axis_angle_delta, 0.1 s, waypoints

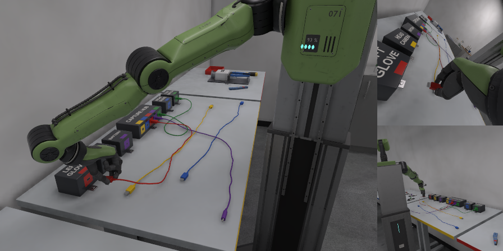R 401 -459 73, -19 14 -97, -97 9 21, 9, tips 14 34 124, 24 58 126, 5 58 125, -10 43 56. Base. Camera 831 50 517, -79 -45 -41, -50 87 -1

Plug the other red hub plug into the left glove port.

position: 0.0 0.0 -0.2; rotation: 0.58 -0.55 0.61 0.4; gripper: 0.0; thumb: 0.3 2.1 -0.7; index: -0.3 -1.1 -0.4; middle: 0.0 -0.8 -0.4; ring: 0.0 -0.1 0.0
base: 0.0 0.0 0.0
